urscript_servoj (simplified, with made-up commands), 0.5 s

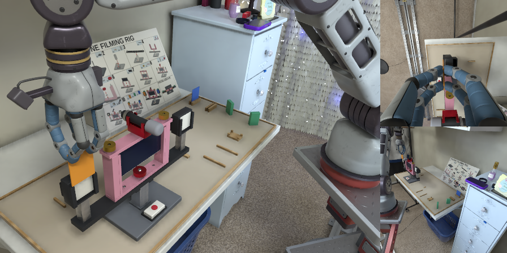R joints -5 43 58 0 79 57, 974 58 1104, 2 0 -100, 61 -79 1, 0, tips 19 -6 146, 18 6 146, -18 7 146, -18 -6 146. Torso joints 420. Base. Camera 940 519 1429, -28 -80 -52, -96 28 7
servoj([-0.0823, 0.7459, 1.0060, 0.0018, 1.3731, 0.9995])
rq_move(255)
set_thumb([0.019, -0.006, 0.146])
set_index([0.018, 0.006, 0.146])
set_middle([-0.018, 0.007, 0.146])
set_ring([-0.018, -0.006, 0.146])
set_torso([0.420])
set_base([0.000, 0.000, 0.0000])

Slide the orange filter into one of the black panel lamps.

servoj([-0.0792, 0.7560, 0.9971, -0.0067, 1.3748, 1.0065])
set_thumb([0.019, 0.018, 0.131])
set_index([0.018, -0.030, 0.120])
set_middle([-0.018, -0.027, 0.122])
set_ring([-0.018, 0.026, 0.124])
set_base([0.000, 0.000, -0.0003])
